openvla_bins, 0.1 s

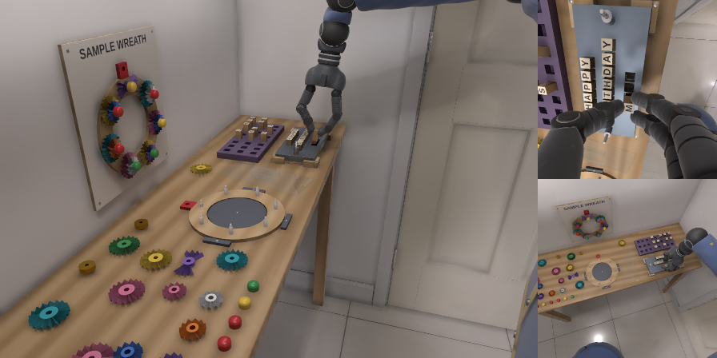R 138 -148 1198, -13 92 36, 95 22 -21, 8, tips 0 -16 176, 15 14 178, -15 16 178. Base. Camera 478, 0 -89 -45

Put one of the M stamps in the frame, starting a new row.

128 130 129 128 125 126 0 128 128 128 128 128 128 128 128 128 128 128 128
